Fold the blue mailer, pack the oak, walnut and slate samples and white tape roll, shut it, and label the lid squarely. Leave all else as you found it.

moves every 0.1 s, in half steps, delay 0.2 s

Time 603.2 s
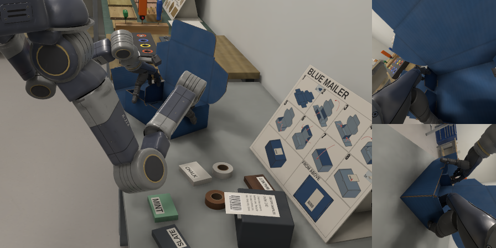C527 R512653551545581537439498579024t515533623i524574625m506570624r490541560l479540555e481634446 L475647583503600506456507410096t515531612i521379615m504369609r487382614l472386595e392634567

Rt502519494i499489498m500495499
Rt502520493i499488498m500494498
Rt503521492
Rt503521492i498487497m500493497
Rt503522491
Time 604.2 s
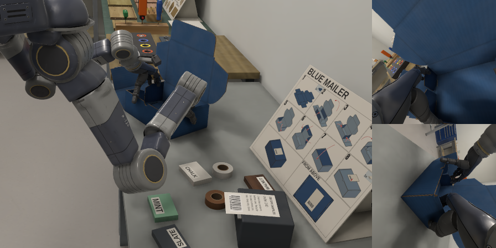C527 R512653551545581537439498579019t515535623i523571625m506568624r490542557l478541552e481634446 L475647583503600506456507410096t515531612i521379615m504369609r487382614l472386595e392634567

R499496496511490507500
R499498498513490508500t503520492i499488497m500493498l500501499
R499504498509492508500t502516494i499489497m500495498
R498508501
R496514501495502497500t502519492i499488497m500493497
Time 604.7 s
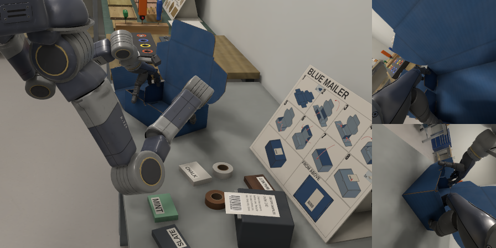C527 R512653550537581545435489575017t515537623i523570625m505567624r490543556l478542552e479634444 L475647583503600506456507410096t514531612i521379615m504369609r487382614l472386595e392634567

R497518503489508493500t503522491i499486497m500491497 L497514499493498504500
R496520506487510492500t503525489i498485496m500490496
R496522506484512490500i498486496 Lt501499501
R494524508482512491500i498487496m500492497 L497512499
R494526508484510490500
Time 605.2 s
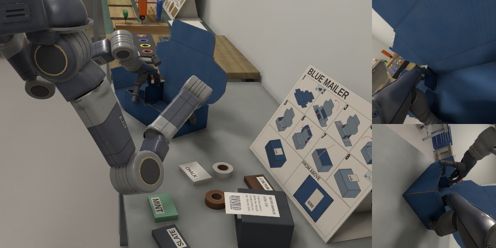C527 R512653550541581541437493578014t515538622i524568625m506566623r490544555l477542551e480634445 L474647583503600506457507410096t514531612i521379615m505368608r487381614l472386595e392634567

R496524508489506493500
Lt501501499i500497497r500493495l498493493
L498512501
hold
Lt500498501m499508505
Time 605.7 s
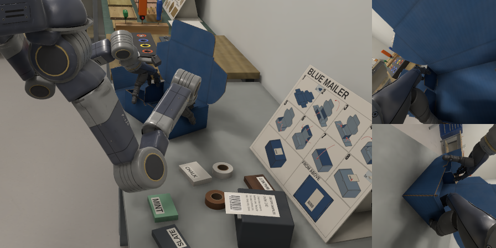C527 R512653550550581530443504582010t514539622i523564624m506564623r490543554l477542551e481634447 L474647583503600506457507410096t515530612i521379614m505368608r487380613l472385594e392634567

R500514500502496506500 Lt500494503i500502501m499509505
R504502494509490510500 Lt500492505i500504502m499510505
R504498494512488511500 Lt500494504i500505504m499509505r500507505l501504504
R504496494513490508500t504525489i499488497m500492498e498498486
R504498494513490508500m500492497
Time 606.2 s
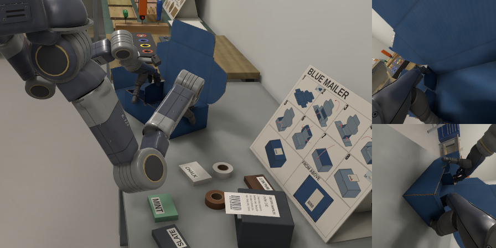C527 R512653550546582534440500580010t514539622i523565624m506564623r490544555l477542551e481634446 L474647583503600506457507410096t515530612i521378613m505368608r487375609l471381591e392634567

R503498495513490508500i499487496m500491496
R501504497509494508500t503524488i498485495m499489495
R501510497 Lt501497502
R500516500497504499500 Lt501499501i500499499
R500520500490508495500 Lt501500500i500498499m499508505
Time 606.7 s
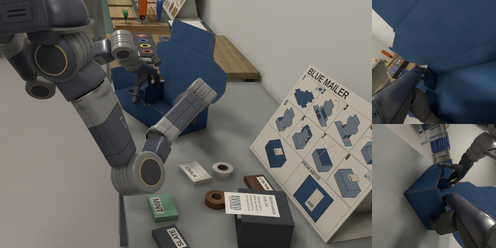C527 R512653550536581547434487574009t515541622i524565625m507564624r490544557l477542551e480634443 L474647583503600506457507410096t514528614i521382616m504368608r487381614l472385595e392634567

R499522503485510492500
R499526503482512491500t503525489i498487496m500491497 Lt500501499
R499528503484512490500
R499528504485512492500 Lm499507504
R499528504488508495500 Lm499507505
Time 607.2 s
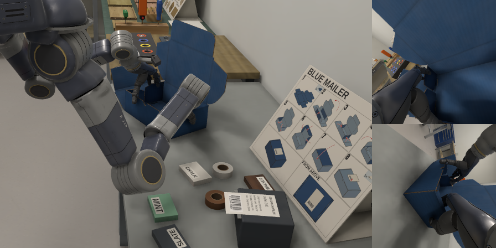C527 R512653549544581538439497579005t515542622i523562624m506562623r490544555l478542551e481634444 L474647583503600506457507410096t515528614i521380615m505368608r487381614l472385595e392634567

Lt500501499i500496497r501494495l499494494
hold
hold
Ll499497497
Rt504522489i499491497m499493497 Lt501497502i500502501m500509505
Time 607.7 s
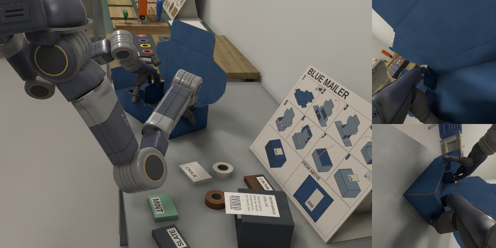C527 R512653549550581531443504582004t515543622i523561624m507562623r490544555l477542551e481633446 L474647583503600506457507410096t514531612i521377613m504367608r488377610l471382591e392634567

R502520499499498503500t503520490i499492497m499494497 Lt501496503m500510505
R505512496502494506500t503518491i499493497m499495498 Lt501495503
R506508494507490508500t503517492i499493498 Lt501494503i500505503r500507506l501506506
R506504494511490509500t503516493i499493498m500496498 Li500504503
R507506496511490509500i499494498
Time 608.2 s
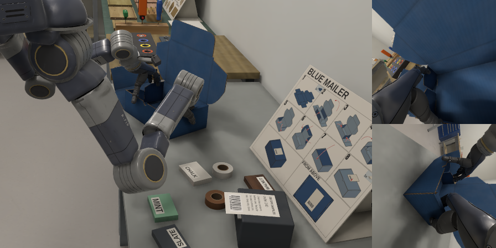C527 R512653549547582533441501581004t515543622i523562624m506562623r490544555l477542551e481633445 L474647583503600506457507410096t514530612i521378613m505368608r488375609l470379588e392634567

R505512496511492509500t503517493i499492498m500494498
R505518496506496506500
R505524496t502517493 Lt501496503
R505530496 Lt501497502i500499499m499508505
R505536496499500503500m500495498e492504496 Lt500498501
